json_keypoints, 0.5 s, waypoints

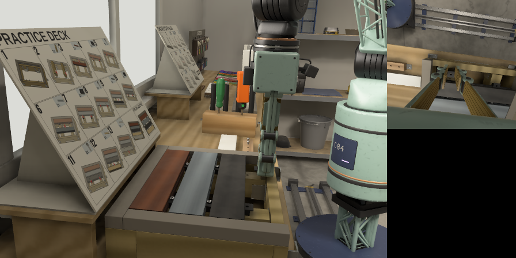R 761 417 97, 0 0 -100, 49 87 0, 23. Base. Camera 1185 1057 388, -35 -89 -28, -93 36 3
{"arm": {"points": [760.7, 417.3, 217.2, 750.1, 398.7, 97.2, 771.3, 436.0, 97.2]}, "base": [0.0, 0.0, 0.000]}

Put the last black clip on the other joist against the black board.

{"arm": {"points": [776.1, 408.4, 212.2, 771.1, 399.6, 92.2, 781.0, 417.3, 92.2]}, "base": [0.0, 0.1, 0.000]}
